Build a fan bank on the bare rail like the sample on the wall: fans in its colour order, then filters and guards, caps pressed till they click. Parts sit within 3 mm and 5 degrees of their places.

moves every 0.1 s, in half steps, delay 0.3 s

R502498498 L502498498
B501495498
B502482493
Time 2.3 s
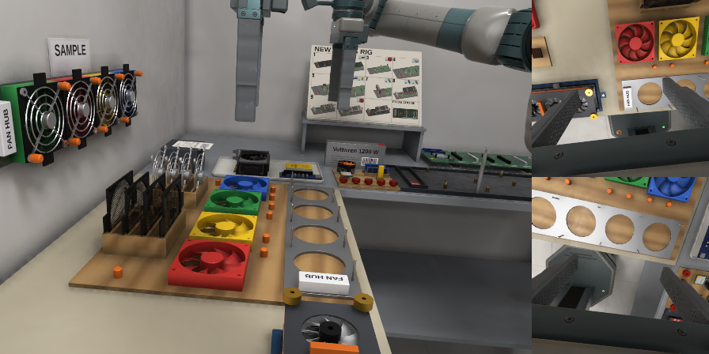C518 R543528481500600500501500600128e574474559 L496521395500600500501500600128e537465321

B504466487
B506456483
B506456483
B505466487
B502482494
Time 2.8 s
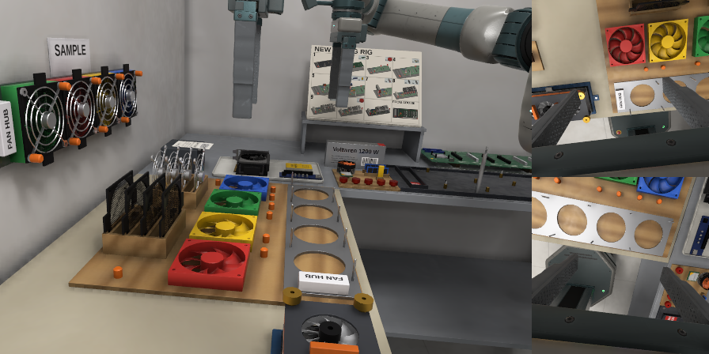C518 R544528499500600500505500600128e578474572 L494521415500600500505500600128e533465336

hold
hold
hold
hold
hold
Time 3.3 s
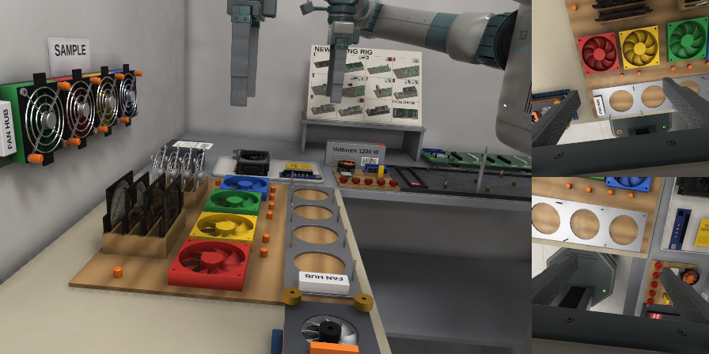C518 R545527506500600500507500600128e579473583 L494521422500600500507500600128e530465347

hold
hold
hold
hold
hold
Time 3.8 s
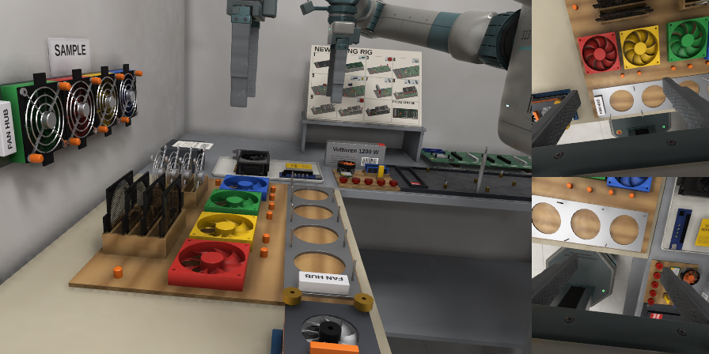C518 R545528508500600500507500600128e580474583 L494521425500600500507500600128e530465348

hold
hold
R502504498e496508498 L502504498e498510502
R502516496e496520498 L502516496e498520502
R502532496e496534498 L502532496e498536502
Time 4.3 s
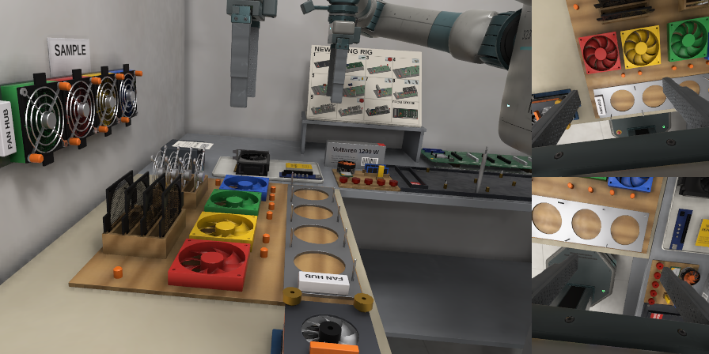C518 R545528508500600500507500600128e580474583 L494521424500600500507500600128e530465348

R502550498e498548500 L502550496e498550502
R502558498e498558500 L502560498e498558502
R502560498e498560500 L502560498e498560502
R502554498e498558498 L502554498e498558504
R502554498e498558498 L502554498e498560504
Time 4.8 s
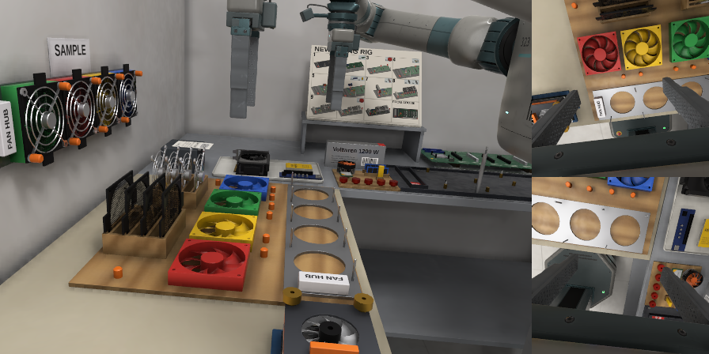C518 R545534507500600500507500600128e580480583 L494528424500600500507500600128e530471347

R502554498e498558498 L502554498e500560504
R502556498e498562498 L502556498e500562504
R502560498e496564498 L502560498e500564504
R502560498e496566498 L502562498e498566504
R502558498e496562498 L502558498e498562504
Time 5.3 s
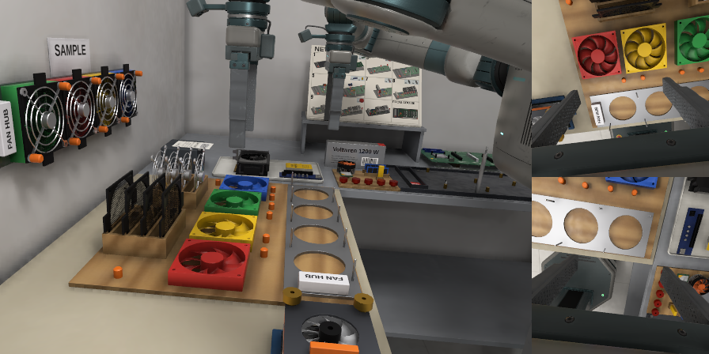C518 R545546507500600500507500600128e580491583 L494539424500600500507500600128e530482347

R502554498e496558498 L502556498e498560504
R502554498e498556498 L502552498e498558504
R502552498e498556498 L502552498e500558504
R502546498e498554498 L502546498e500556504
R502532498e498544498 L502534498e500544504
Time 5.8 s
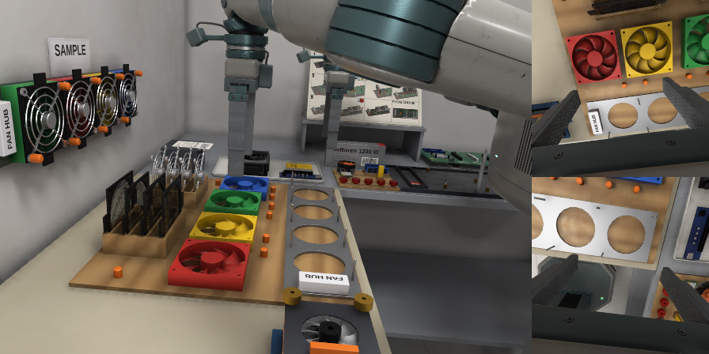C518 R545558507500600500507500600128e580502583 L494552424500600500507500600128e530494347

R502518498
hold
hold
hold
hold
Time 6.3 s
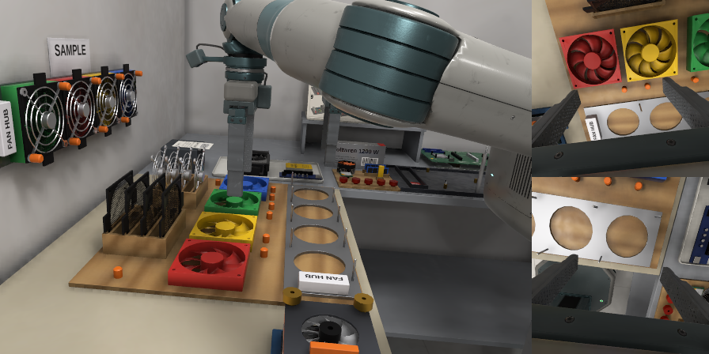C518 R545563507500600500507500600128e580509583 L494557424500600500507500600128e530501348

R492502499500512500497 L520496479500492500500
R482504499500524500491 L541490459500482500500
R470508500500542500500 L570480429500466500500
R460510499500556500494 L592474405500456500500
R452512500500566500500 L607470388500448500500
R446514502500572500494 L618468381500444500500e568482371
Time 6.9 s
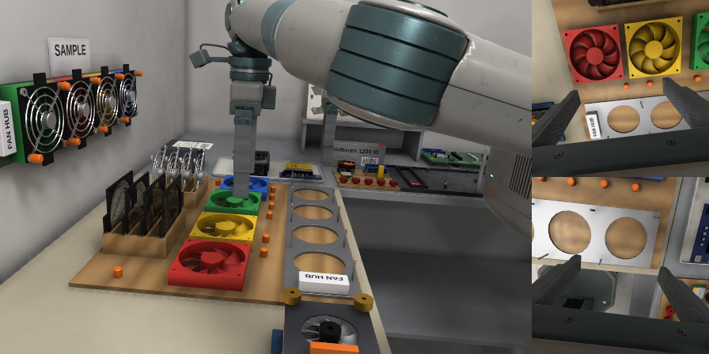C518 R542564508500600500520500598113e579510583 L500556418500600500497500600128e532500342

R444516504502574500500e479500484 L622468377500442498500e578480370
R444516504502576502494 L624468375500440498500e588480370
R444514504502576502500 L624468375500440498500e596484375
R443514506502576502494 L624468373500440498500e604490378
R443516506500574502500 L624468375500440498500e611494382
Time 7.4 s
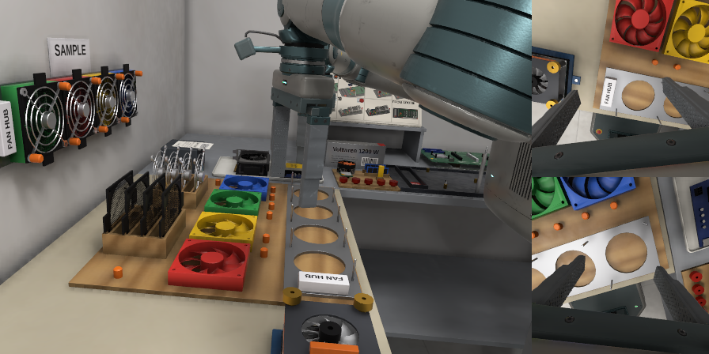C518 R532567508501600500559500581101e576510580 L519550398499600500464500593128e545496318

R444516504500574500494 L624468375500440498500
R444516504500574500500 L620470381500442498500
R443516506500576502494 L613472388500446498500
R443516506500576502500 L594476407500456498500
R443516506500576502494 L574480430498466498500
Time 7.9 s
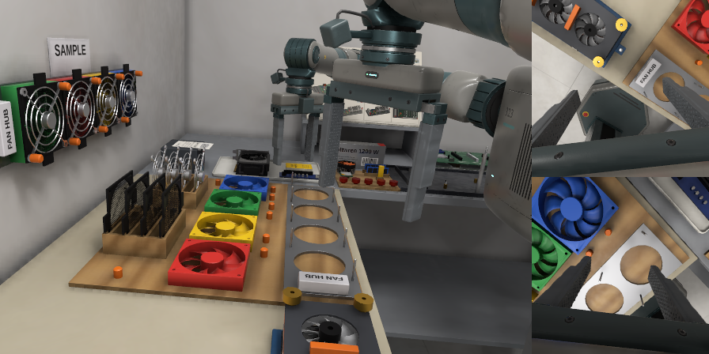C518 R520571509501600500592499538083e571511577 L544544372499600500429499570128e566495294

R443516506500576500500 L547488458
R441516505500574500494 L526492478498488498500
R443516506502574500500e472500474
R443516506502576502495e474496474 L504498496500498498500
R444514504502576502500
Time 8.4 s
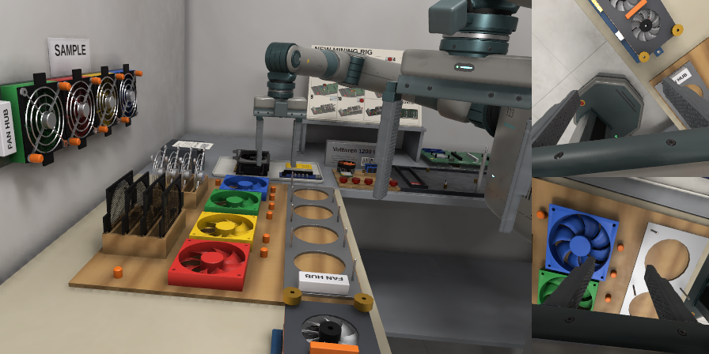C518 R510574510501600499600499494071e567512573 L555542361499600500417499556128e581498284

R444514504500576502492 L502498500
R446514504500572502500
R449514506500568502500
R459512505500556502500
R470508504500542502500
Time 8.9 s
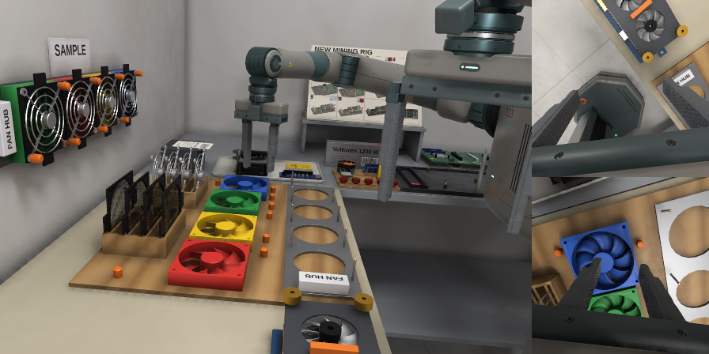C518 R499577511501600500585499447058e562512568 L555541360500600500417500555128e581498284

R482504503500526500500
hold
R496500502500506500500
hold
hold
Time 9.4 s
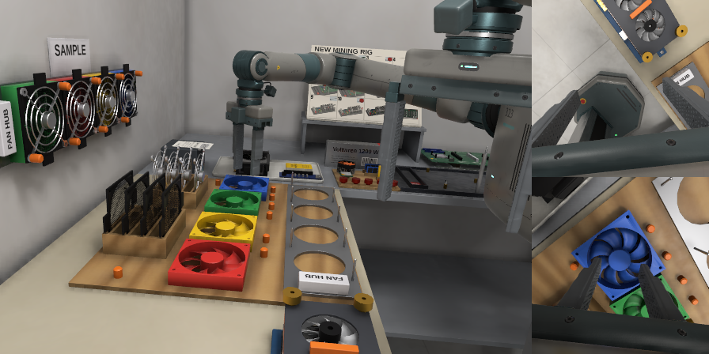C518 R493579511501600500567499426058e559513565 L555541360500600500417500555128e581498284

R502498500
hold
hold
R504496500 L504498500
hold
L504496500
R504498500
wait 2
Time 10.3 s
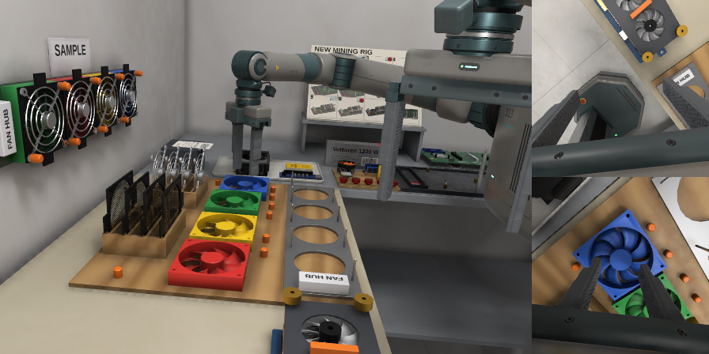C518 R493579511500600500566499425058e559513565 L555541360500600500417500555128e581498284

R502498500
hold
R502510500
R504532502502500502500
R504550502
R504558502
R502548502
hold
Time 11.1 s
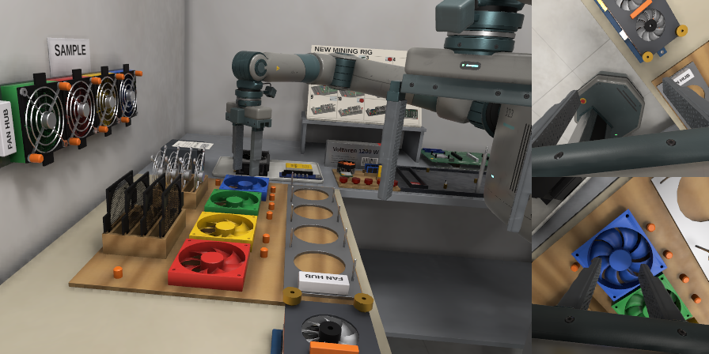C518 R493582511500600500566500425058e559515566 L555541360500600500417500555128e581498284

hold
hold
hold
R502498500500500500460
R502498500500500500460
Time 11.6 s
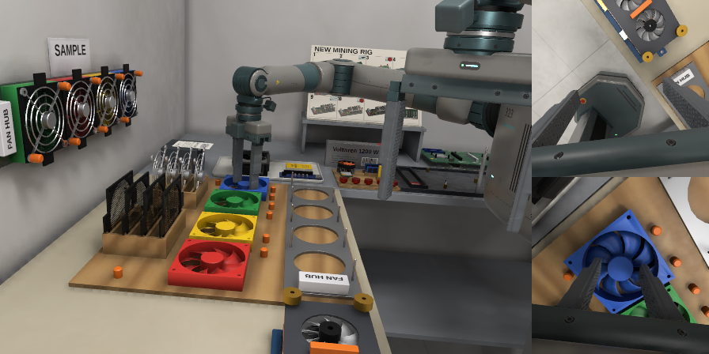C518 R493588511500600500566501425058e559518566 L555541360500600500417500555128e581498284

R502498500500500500460
R502498500500500500490
R502494500500500500490
R502472500500500500490
R504444500
R516414501
R534400501
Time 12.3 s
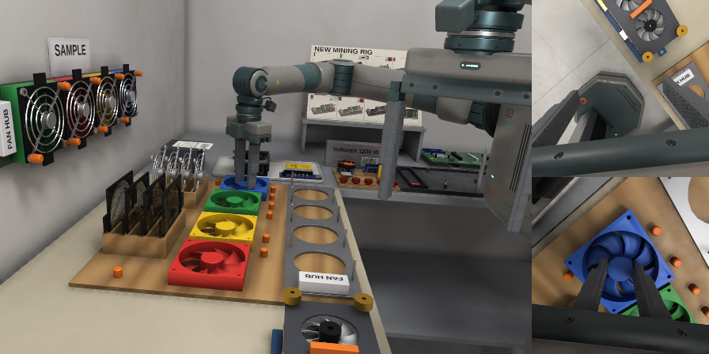C518 R493588512500600500566501425039e559518566 L555541360500600500417500555128e581498284

R572418500e536456531
R610448499
R645476497
R665492497
R667496497
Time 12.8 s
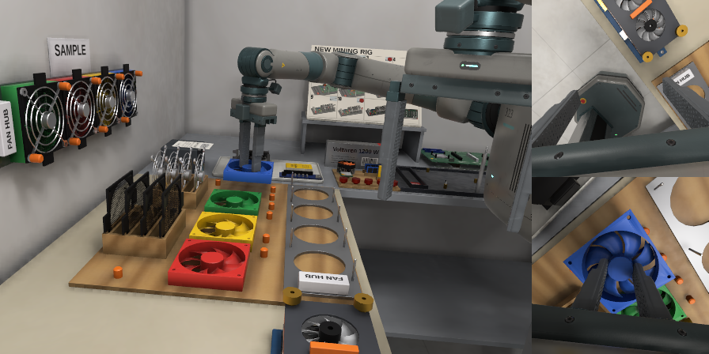C518 R501573511499600501566501425039e564510570 L555541360500600500417500555128e581498284

R657500496
R627508498e553504540
R592518497e536506527
R556516498e521504516
R530512498
